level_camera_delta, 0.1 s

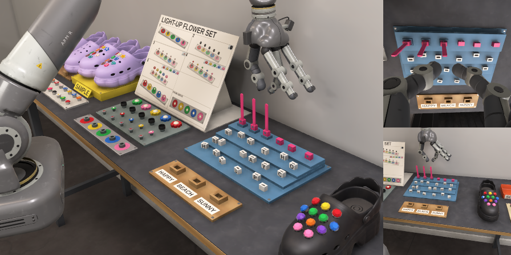R 161 481 1163, 3 100 -5, 57 -6 -82, 15, tips 0 -21 176, 30 123 158, 0 18 178, -30 123 158. Base. Camera 666, -3 45 89, 100 7 0

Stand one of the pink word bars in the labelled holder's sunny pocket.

R501506503501500500501t500500500i500502498m500500500r500502499 B500500500
